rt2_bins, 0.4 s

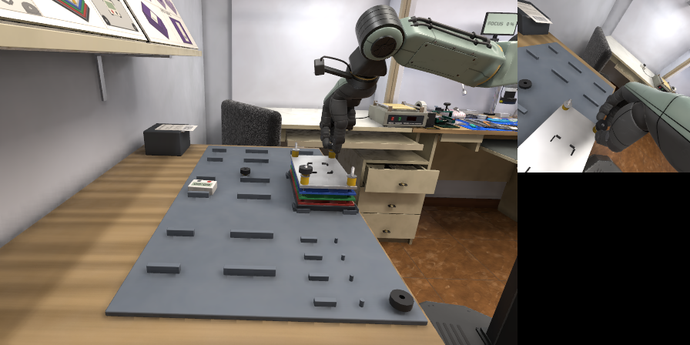R 497 7 98, 0 0 -100, 19 -98 0, 18, tips 17 37 148, 31 75 149, 8 74 149, -14 52 67. Base. Camera 570 716 281, 14 -92 -36, -99 -16 3

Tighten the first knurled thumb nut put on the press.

0 128 128 128 128 128 128 197 128 125 128 128 132 128 128 132 128 128 128 128 128 128 128
